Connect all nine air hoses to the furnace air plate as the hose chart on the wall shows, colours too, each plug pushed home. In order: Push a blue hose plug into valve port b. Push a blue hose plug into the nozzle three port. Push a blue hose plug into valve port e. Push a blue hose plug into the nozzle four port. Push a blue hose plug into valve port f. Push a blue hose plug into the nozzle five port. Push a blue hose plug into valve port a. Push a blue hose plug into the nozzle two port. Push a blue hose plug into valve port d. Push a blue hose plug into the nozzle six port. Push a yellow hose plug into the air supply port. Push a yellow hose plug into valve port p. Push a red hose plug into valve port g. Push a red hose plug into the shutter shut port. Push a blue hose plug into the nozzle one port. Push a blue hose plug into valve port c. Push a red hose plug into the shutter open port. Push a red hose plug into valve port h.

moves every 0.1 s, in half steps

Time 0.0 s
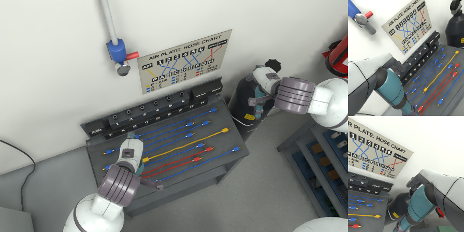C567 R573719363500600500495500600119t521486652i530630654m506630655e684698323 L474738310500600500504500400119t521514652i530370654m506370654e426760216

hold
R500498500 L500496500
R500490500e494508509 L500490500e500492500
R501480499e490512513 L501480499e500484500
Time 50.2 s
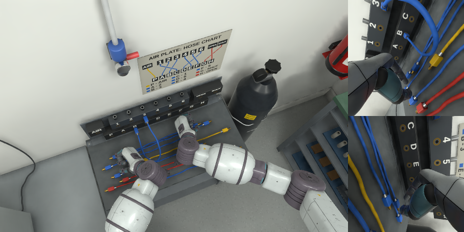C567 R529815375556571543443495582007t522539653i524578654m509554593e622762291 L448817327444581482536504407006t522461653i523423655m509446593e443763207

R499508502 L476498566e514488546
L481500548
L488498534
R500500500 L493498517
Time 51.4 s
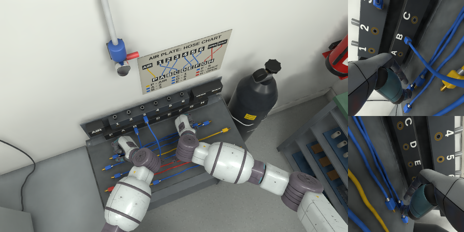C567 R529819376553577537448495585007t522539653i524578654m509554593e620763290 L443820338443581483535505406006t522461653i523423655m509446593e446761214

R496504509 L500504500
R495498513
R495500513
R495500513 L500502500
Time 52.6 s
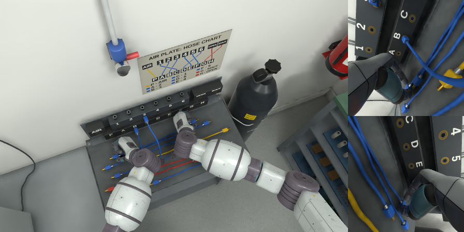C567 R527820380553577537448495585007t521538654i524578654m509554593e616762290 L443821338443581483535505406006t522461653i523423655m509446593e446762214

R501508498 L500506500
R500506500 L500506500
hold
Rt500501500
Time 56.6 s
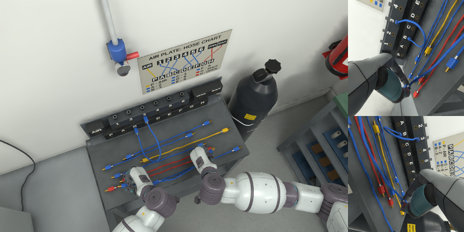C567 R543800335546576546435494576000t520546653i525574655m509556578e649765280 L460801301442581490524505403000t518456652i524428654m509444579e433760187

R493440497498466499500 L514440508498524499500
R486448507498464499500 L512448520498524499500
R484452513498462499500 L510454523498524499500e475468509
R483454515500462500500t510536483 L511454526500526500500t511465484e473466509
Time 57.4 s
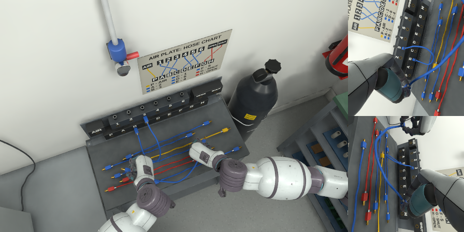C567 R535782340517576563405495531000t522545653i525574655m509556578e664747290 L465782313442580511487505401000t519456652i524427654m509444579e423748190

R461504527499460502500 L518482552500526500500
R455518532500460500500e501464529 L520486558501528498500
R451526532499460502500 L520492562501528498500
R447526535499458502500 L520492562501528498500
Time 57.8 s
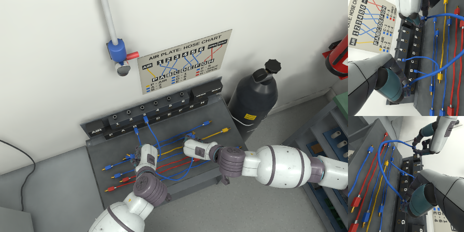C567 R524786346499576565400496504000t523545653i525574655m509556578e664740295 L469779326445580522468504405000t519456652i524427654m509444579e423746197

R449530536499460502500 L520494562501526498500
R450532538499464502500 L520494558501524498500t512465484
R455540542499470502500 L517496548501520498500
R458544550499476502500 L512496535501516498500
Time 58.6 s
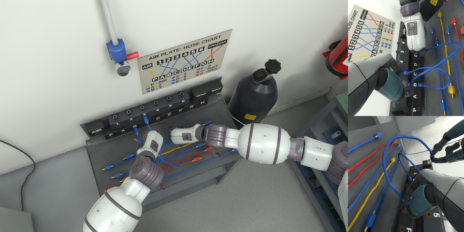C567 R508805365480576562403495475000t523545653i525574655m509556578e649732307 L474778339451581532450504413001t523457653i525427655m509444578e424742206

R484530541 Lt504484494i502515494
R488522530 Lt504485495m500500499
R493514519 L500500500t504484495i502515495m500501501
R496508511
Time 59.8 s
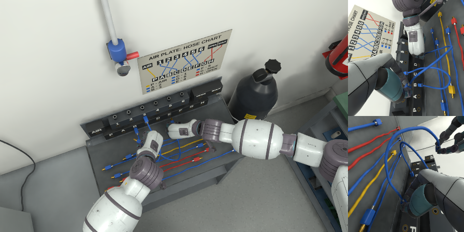C567 R505809371480576562403495475000t523545653i525574655m509556578e642732310 L474778339451581532450504413002t524457653i524427655m509444578e424742206

R499500502498492499500
R500500504498480499500
R500498506498476499500e474400550
R502502512498482499500
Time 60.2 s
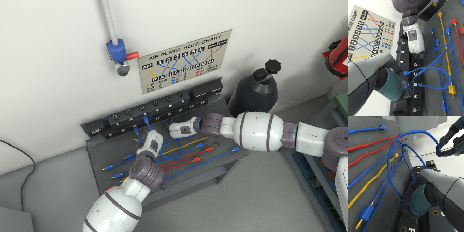C567 R505810372472576559407495463000t523545653i525574655m509556578e640720316 L474778340451581533450504413001t523457653i524427655m509444578e424742206

R501500513
R500496515500498500500
R499500508e496500500
R498500510e501516496
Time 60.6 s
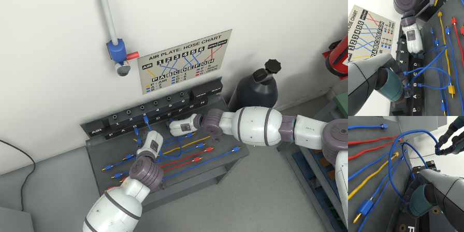C567 R505810374471576558408495461000t523545653i525574655m509556578e636712320 L474778339451581532450504413001t523457653i524427655m509444578e424742206

R498500510e502518494 Le496494500
R497500512e500514496 Lt501484495
R499498514500500500500e497510497
R498502516e495512496
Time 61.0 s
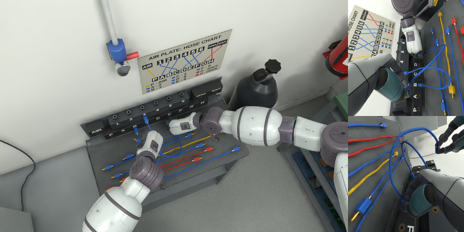C567 R504810376471576558408495461000t523545653i525574655m509556578e636715319 L474778339451581533450504413001t522457653i524426655m509444578e423742206

R498502521e494512498
R499502519e494512498
R498502521e494512498
R497500525e493512497
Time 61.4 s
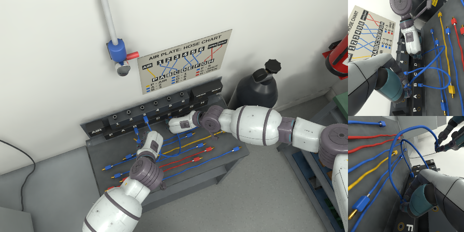C567 R504809377471577557408495460000t524545653i525574655m509556578e635717318 L474778339451581533450505413001t522457653i524426655m509444578e423742206

R498504527t502536483e491512496
R499504504500500500500
R502504501
hold
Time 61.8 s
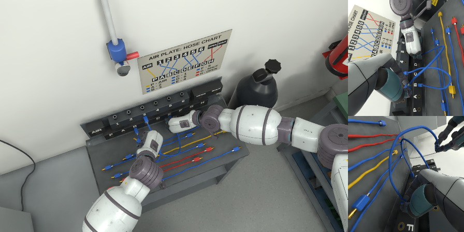C567 R504810377470577557409494460000t522545653i525574655m509556578e635718318 L474778340451581532450504413001t522457653i524426655m509444578e423742206

R504500501
hold
L500498500
hold
Rt505534485i506465484
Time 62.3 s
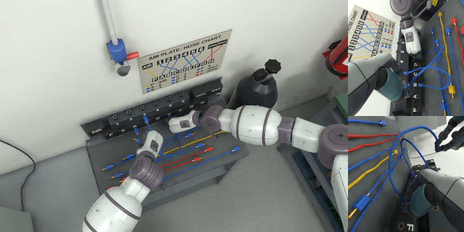C567 R504810377470577557409494460000t522545653i525574655m509556578e635718318 L474778339451581533450504413001t522457653i524426655m509444578e423742206

R504500501502502501500t502517494i502482494 Lt502485495i503517494
Rt500499500i501500500
R505496498i501500500
R509490493i501500500
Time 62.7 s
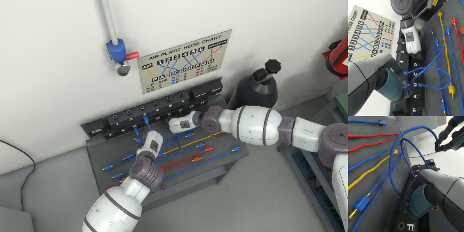C567 R504810377471576558408494461002t522544653i525577656m509556578e636716318 L474778339451581532450504413001t521457653i525427655m509444578e423742206

R510480485t500499500i500499499e517472507 L500500500500502500500
R514466475t500498500i500499499e532480502 L500500500500504500500
R519450463t500496500i499500499e551492492 L501498498500510500500
R524438451t500495500m500499504 L501498498500516500500
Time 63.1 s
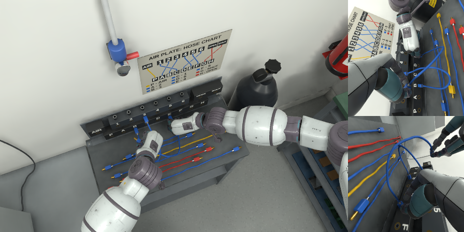C567 R507803372471576558408495461003t521542653i524577655m509556578e642713318 L474778340452581534447504415001t521457653i525427655m509444578e422741205

R529428445i499501500m500499507 L501498498500522500500
R532426442500502500500i500499500m500501509 L501502498501528498500
R537432450498508499500i500499500m500500508 L506502500501530498500t503483495i503518493
R543444463498516499500m500500506 L517504505500528500500t503479493i503522491
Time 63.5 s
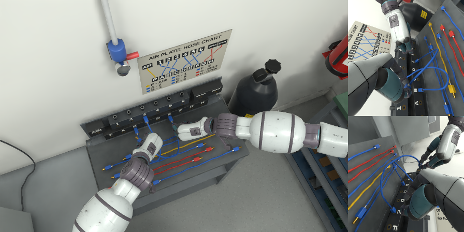C567 R514788361472576559407495463007t521539653i524578655m509555587e657713313 L475778340459581543432505426001t521457653i525427655m509444578e418736203

R549460481496524499500m500499505 L530508510498526499500t504476491i504525489
R555474496496532500500 L542510515498526499500t504477492i504523491
R558482506496536500500 L547510517499524497500t503483495i503517494
R559486509498538499500m499500501 L549510517501522498500t503484495i501516494
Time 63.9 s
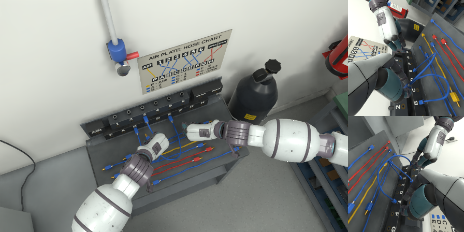C567 R526782359485578561401494484007t521539653i524577655m509554592e668719306 L483780342467581549420504440001t521457653i526427654m509444578e418733207

R561486509498540499500 L549510517500522500500
R559488509498540499500 L550512516498524499500t503484495
R558490510496538499500 L546512520498522499500i502515495
R554490511496536499500 L541512527501520498500t503480494i503519493e510484539
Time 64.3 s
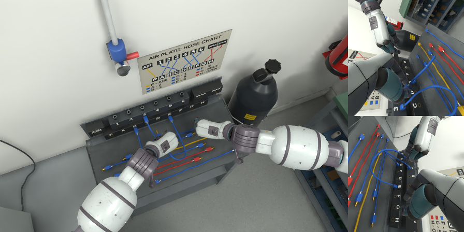C567 R539779362503579561401494512006t521539653i524577655m508554593e674724300 L494782346476581553411504454001t521457653i524427654m509444578e420732214

R545492507498530499500 L528514537501516498500t503482494i503518494e513484542
R532494506498522499500 L510516549500512500500e516486545
R518498503498512499500 L496516559498508499500t504484495i503516494e520490547
R507500503501506498500 L484516562
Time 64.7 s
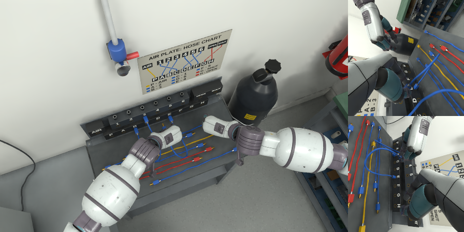C567 R547777363513581558404495528006t521539653i524577655m508554593e676725298 L497786356481581555408504462001t521457653i524427655m509444578e424729223

R502500501 L480510556501502498500t504481493i503519492
L483510543t504482494i503517493
L485504531t504478493i503521492
L493502519t504482494i503517494
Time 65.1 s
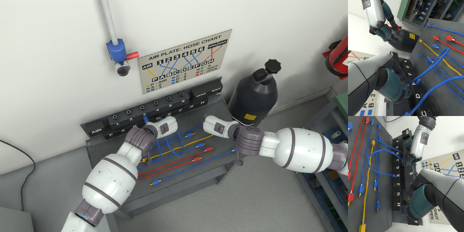C567 R547777363514580558404495529006t521539653i524577655m508554593e676725298 L493788366482581555407505463001t521457653i524427654m509444578e427728229

L496500509t503484495i502515495
hold
hold
hold
hold
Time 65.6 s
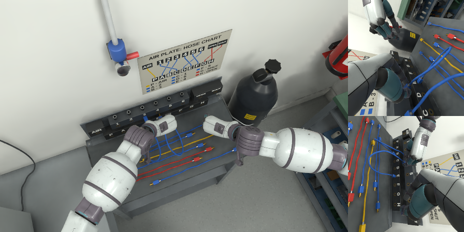C567 R547777363514580558404495529006t521539653i524577655m508554593e676725298 L493788367482581556407505463001t521457653i524427654m509444578e428728230

hold
hold
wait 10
L499502504500498500500
L494502509
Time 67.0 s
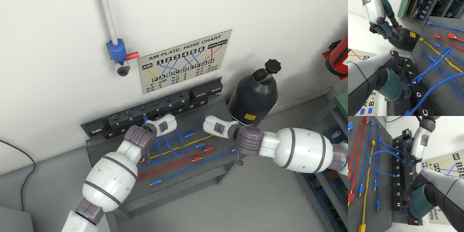C567 R547777363514580558404495529006t521539653i524577655m508554593e676725298 L493788368481581555408505462001t521457653i524427654m509444578e428728230

L494502509500498500500
L496500509
L497502507
L496500509
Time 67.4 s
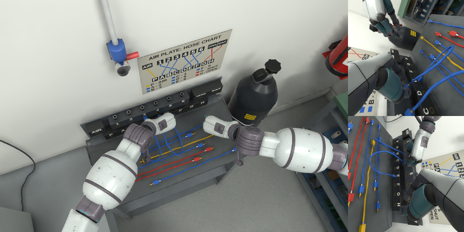C567 R547777363514580558404495529006t521539653i524577655m508554593e676725298 L492789369481581555408505462001t521457653i524427654m509444578e429729231

L496500509
L496500509
L496500511t504482494i503518494
L492500514t504479493i504521492
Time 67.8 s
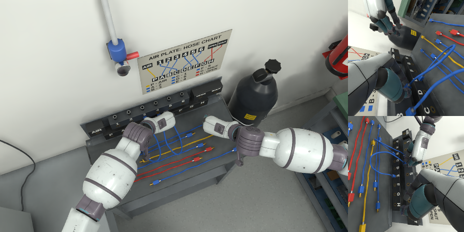C567 R547777363514580558404495529006t521539653i524577655m508554593e676725298 L491788371481581555408505462001t522457653i524427654m509444578e429728232

L491500516t504475491i504524490
L491502516500498500500t504471489i505528488
L491502516t505466486i506532485
L489502517t505464484i507534484
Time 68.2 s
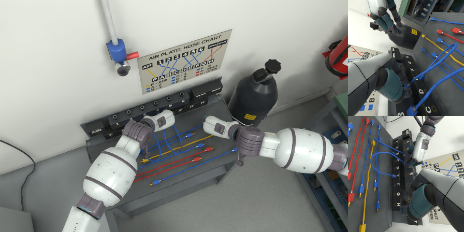C567 R547777362514580558404495529006t521539653i524577655m508554593e676725298 L491788372481581555408505461001t523457653i524428654m509444578e430728233

L486502520
L484504524t504465484
L499504504500500500500t503465484
L500502496
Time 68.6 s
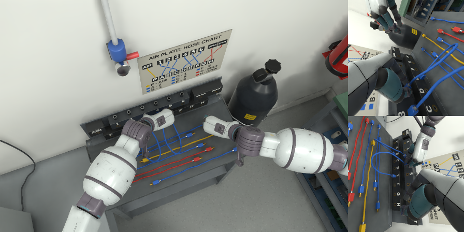C567 R547777363514580558404495529006t521539653i524577655m508554593e676725298 L490788373481581555408505461000t521456652i524427654m509444578e430728234

hold
hold
hold
hold
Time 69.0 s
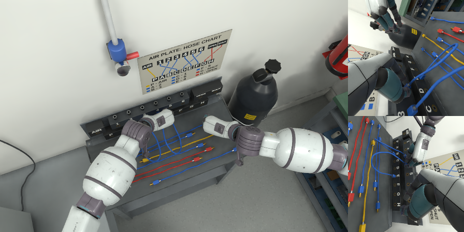C567 R547777363514580558404495529006t521539653i524577655m508554593e676725298 L490788373481581555408505461000t521456652i524427654m509444578e430728234

L498500499502498501500t505471488i506530486
L499498497t502487496i502513496
L500494494t500501500i500500501
L502486490i500499500
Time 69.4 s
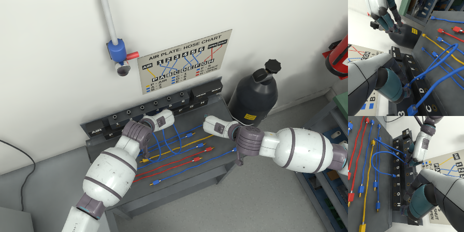C567 R547777363514580558404495529006t521539653i524577655m508554593e676725298 L490788372481581555408505460002t520457653i524425656m509444578e430728233

L504474480t500501500
R499500497500502500500 L506464470500498500500i500501499
R499504493500504500500 L504464457500492500500t500502500i500499499
R496508488500508500500 L500470446500486500500t501503500i500498500m500500502
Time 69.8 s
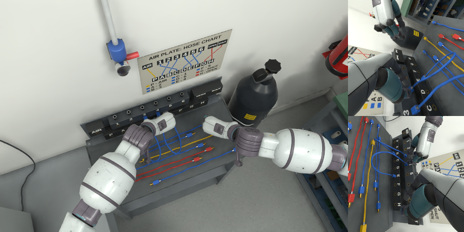C567 R547778362515580558405495531006t521539653i524577655m508554593e675726298 L491781365478581555410505457004t521458653i524425654m509444578e426727229

R496512483500514500500 L493480437500478500500m500501509
R494516478500518500500 L488490428498470499500t501502501m500501506
R493520474500520500500 L483498424500464500500i499499500m500501509
R493518474503520499500 L481502423499462502500m499499505
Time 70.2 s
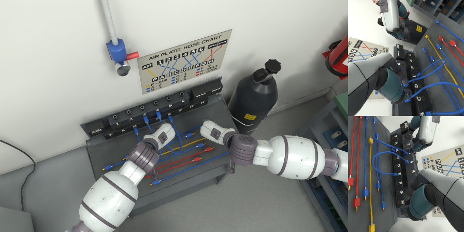C567 R546781358522581555410495543006t521539653i524577655m508554593e672731297 L487779350467581549421505438006t521461653i524423655m509446587e422733216

R493520474501520498500 L479504423499462502500
R493520474500522500500 L479504423499460502500m500500503
R491522473500522500500 L477504422501460503500m500500502
R491522473501522498500 L479504423501460503500m500500502
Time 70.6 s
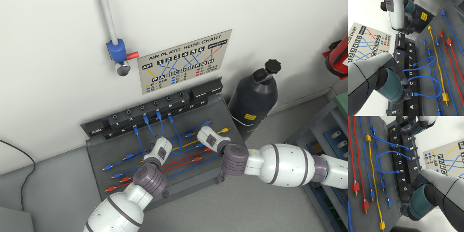C567 R545786352530581551418495556006t521539653i524577655m508554593e666739296 L483780333455581538441505419007t521461653i523422655m509445591e421741204

R491520473501522498500 L477506424499460502500m500500502
R493520474501522498500 L476508426499460502500
R493522474500522500500 L474514429499460502500e505522465
R492522471500522500500 L470520434499462502500
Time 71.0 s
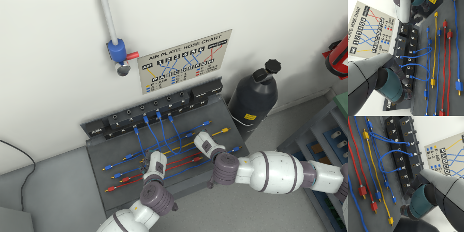C567 R544790346537581545428495569006t521539653i524577655m508554593e659746294 L477781317446581524467506406007t521461653i523422655m509445593e422746194

R493524469501522498500e464528494 L462528444497462501500
R491524468501520498500 L457538451497460501500
R490524470501520498500 L453542455497460503500
R493528469500522500500 L452548459497460503500
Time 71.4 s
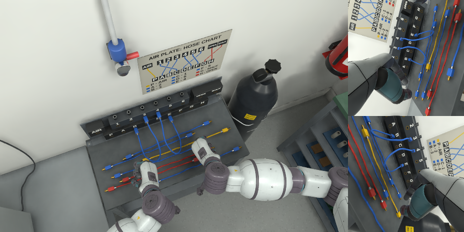C567 R543795339544581539439495579006t521539653i524577655m508554593e652752292 L467788306442581508494505400007t521461653i523422655m509445593e424751188

R493526469500522500500 L449548460499460502500
R493524469501522498500 L449548460499462502500
R492524467501522498500 L448548462497462503500e513518484
R493528469500520500500 L450552465497462501500e513518488
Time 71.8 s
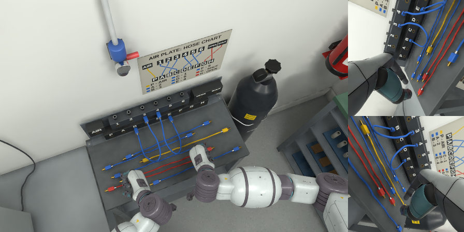C567 R542800332549581532452495588006t521539653i524577655m508554593e644759288 L456798297442581491522505403007t521461653i523422655m509445593e427755183

R494536478500518500500 L455558471499466502500e515520489
R493548486501514498500 L463564481499474502500
R490552503501510498500 L468564498497482501500
R486552520500506500500e476510495 L472560517497488501500
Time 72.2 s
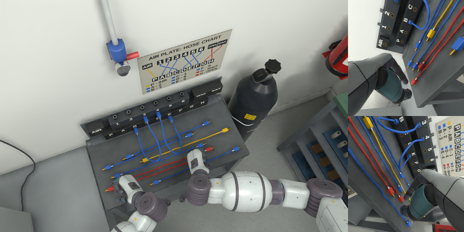C567 R541810330553581527461495592006t521539653i524577655m508554593e638765285 L449810294444581480539504408007t521461653i523422655m509445593e430759181

R482546540e476502506 L476550538
R478534556e472498510 L478536554
R474520569e467492517 L474520565
R469506578e463486522 L472506571
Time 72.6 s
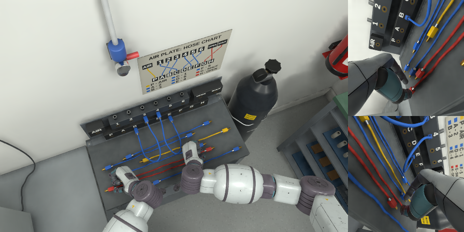C567 R535816343553581526462495592006t521539653i524577655m508554593e632765287 L443817305444580479540504408007t521461653i523422655m509445593e434762188

R468500580e460484525 L470502574
R469500578e461484523 L472500575
R467498571e460486520 L472498569
R465496559e458486518 L479498558
